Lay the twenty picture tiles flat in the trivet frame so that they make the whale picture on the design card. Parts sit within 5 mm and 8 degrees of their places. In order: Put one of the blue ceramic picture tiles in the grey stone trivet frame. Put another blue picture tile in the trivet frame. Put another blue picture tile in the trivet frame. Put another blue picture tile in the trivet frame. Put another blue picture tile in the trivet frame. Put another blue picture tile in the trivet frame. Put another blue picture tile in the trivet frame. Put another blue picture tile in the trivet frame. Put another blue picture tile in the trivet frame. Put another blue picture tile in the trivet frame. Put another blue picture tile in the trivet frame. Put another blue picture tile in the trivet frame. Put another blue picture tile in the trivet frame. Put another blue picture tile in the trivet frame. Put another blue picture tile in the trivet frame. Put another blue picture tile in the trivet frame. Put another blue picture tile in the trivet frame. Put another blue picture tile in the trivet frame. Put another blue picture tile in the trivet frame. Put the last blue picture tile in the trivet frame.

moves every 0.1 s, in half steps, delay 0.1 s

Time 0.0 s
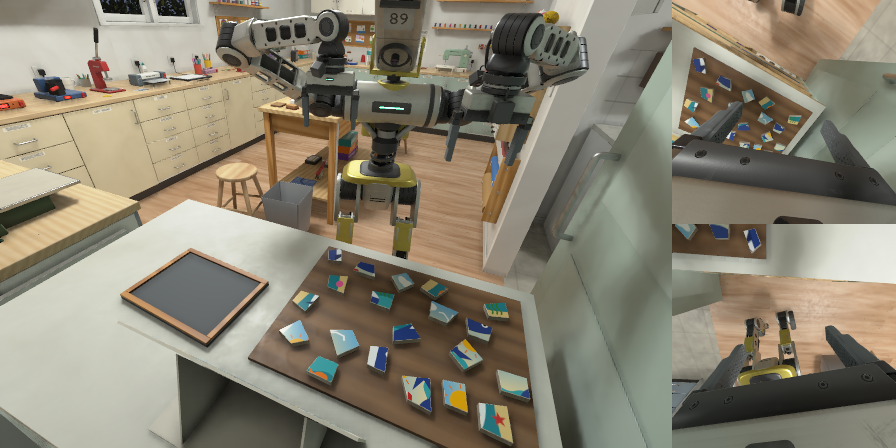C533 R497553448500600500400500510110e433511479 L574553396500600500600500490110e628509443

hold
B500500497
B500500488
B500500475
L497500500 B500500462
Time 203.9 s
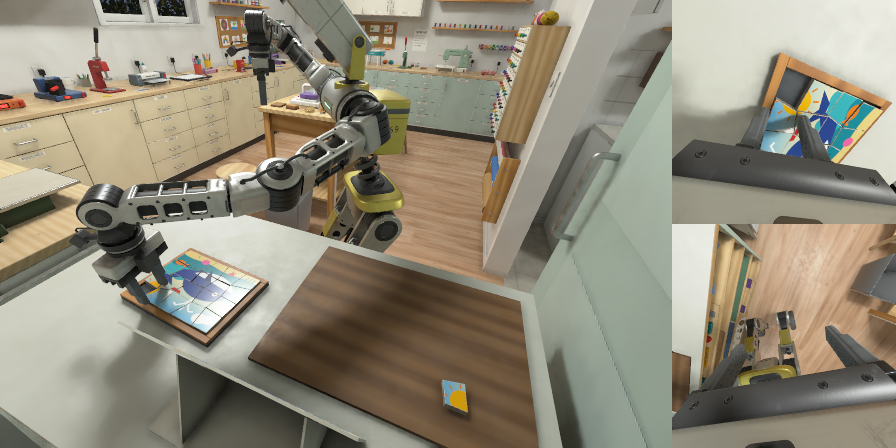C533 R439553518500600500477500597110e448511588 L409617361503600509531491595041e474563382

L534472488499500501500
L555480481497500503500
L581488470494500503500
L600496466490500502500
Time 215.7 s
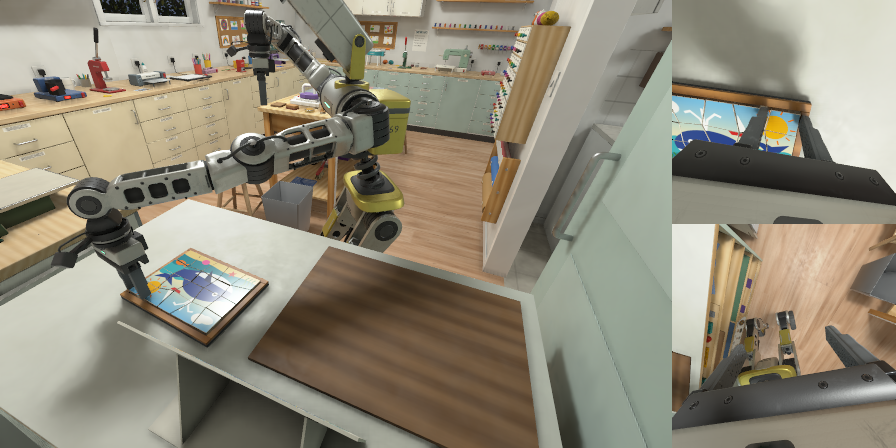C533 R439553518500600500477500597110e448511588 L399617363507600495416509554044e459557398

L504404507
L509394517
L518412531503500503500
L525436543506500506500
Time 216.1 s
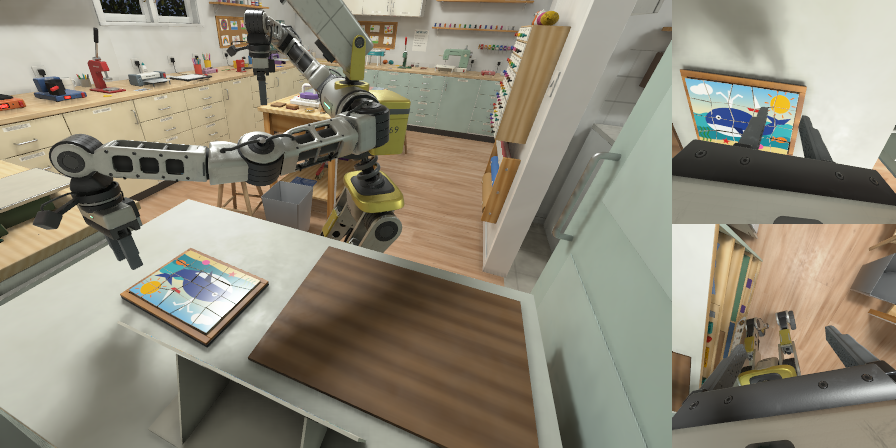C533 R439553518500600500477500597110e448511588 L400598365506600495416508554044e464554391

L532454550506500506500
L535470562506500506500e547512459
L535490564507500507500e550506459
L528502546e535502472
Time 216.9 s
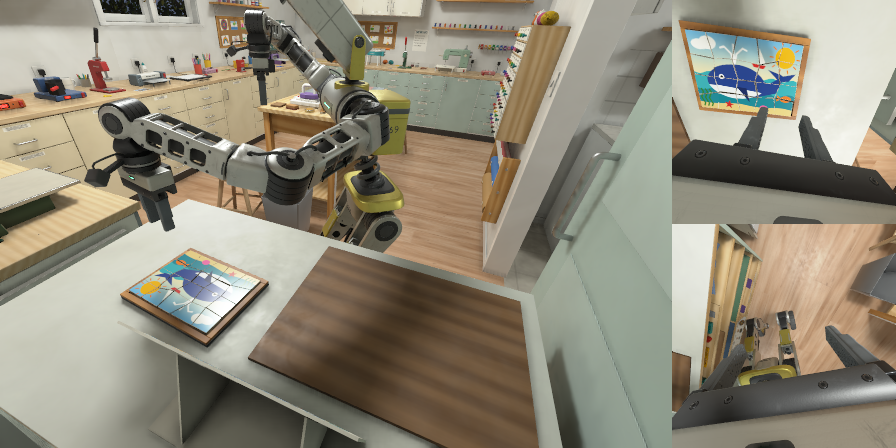C533 R439553518500600500477500597110e448511588 L410589382500600500416500554044e479556377

hold
L500500500500500500540
L500500500500500500540
L500500500500500500540
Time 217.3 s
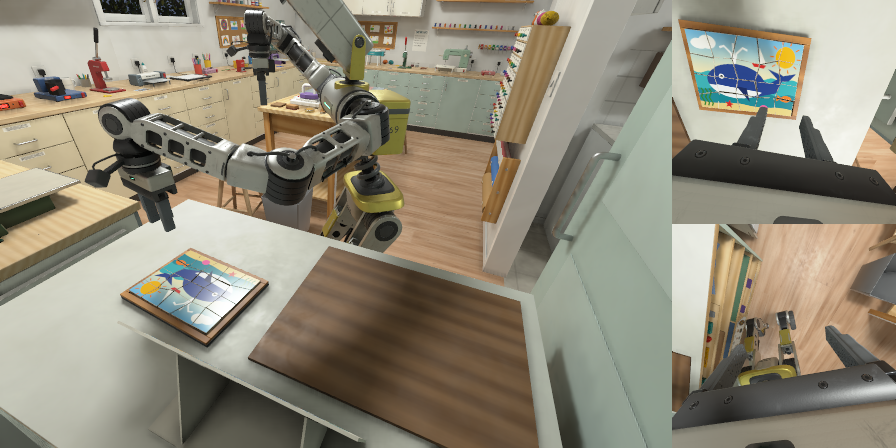C533 R439553518500600500477500597110e448511588 L410589382500600500416500554062e479556377

L500500500500500500533
hold
hold
hold
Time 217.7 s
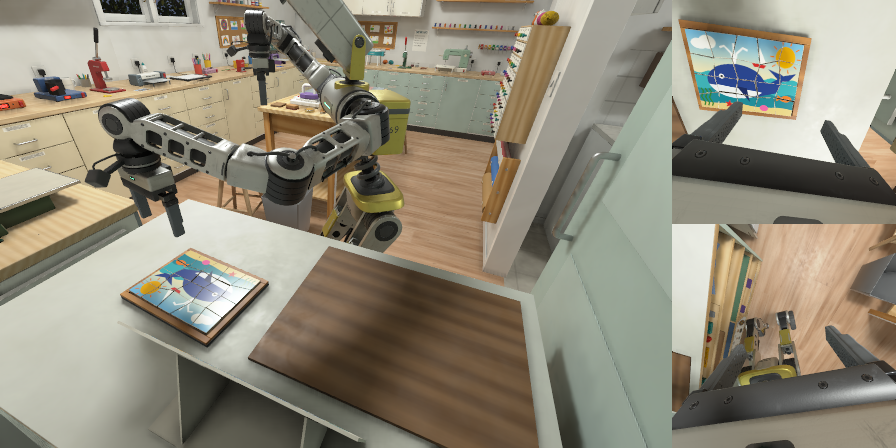C533 R439553518500600500477500597110e448511588 L411589382500600500416500554110e479556377

hold
hold
hold
hold
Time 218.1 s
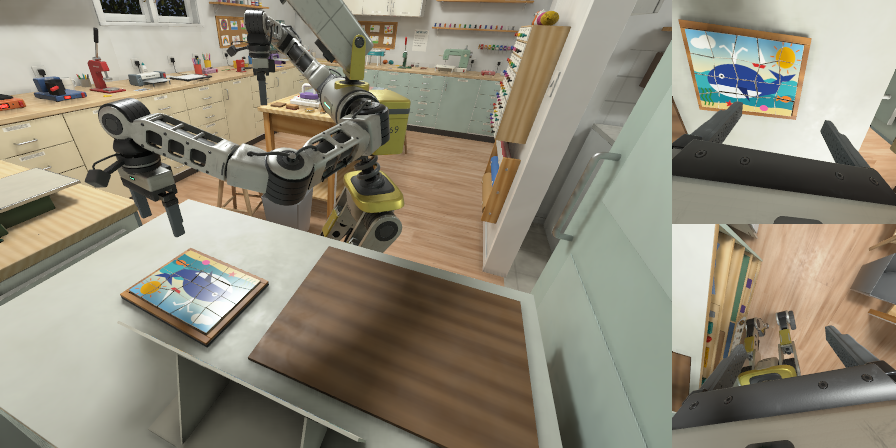C533 R439553518500600500477500597110e448511588 L411589382500600500416500554110e479556377

hold
hold
hold
hold
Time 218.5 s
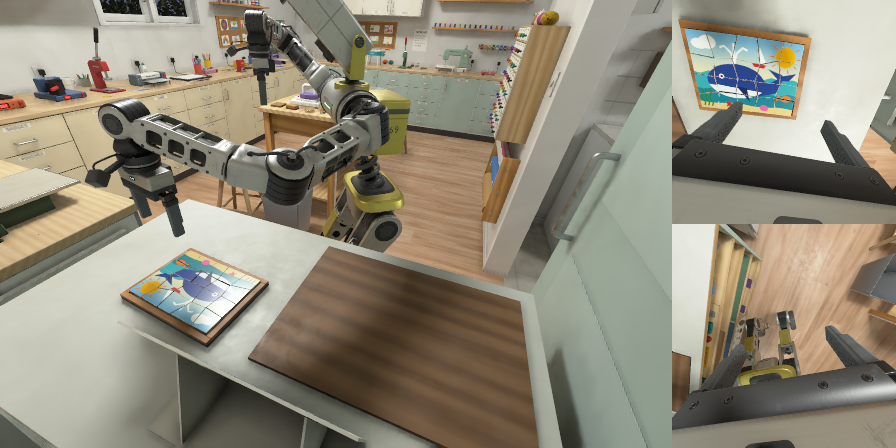C533 R439553518500600500477500597110e448511588 L411589382500600500416500554110e479556377

done
